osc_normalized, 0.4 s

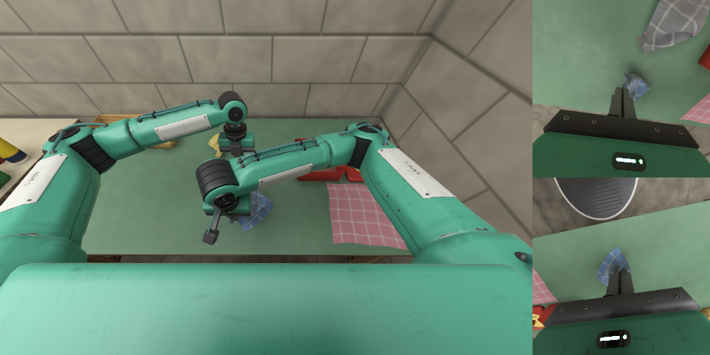R 339 96 168, 8 0 -100, 1 100 0, 3. L 537 96 168, -15 0 -99, 0 -100 0, 2. Base. Head 0 54. Camera 129 1 661, 58 0 -81, 0 -100 0

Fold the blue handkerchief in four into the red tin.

[-0.032, 0.224, 0.371, -0.001, 0.013, 0.003, 0.92, 0.039, 0.216, 0.362, 0.000, 0.000, 0.000, 1.00, 0.000, 0.000, 0.000, 0.000, 0.000]
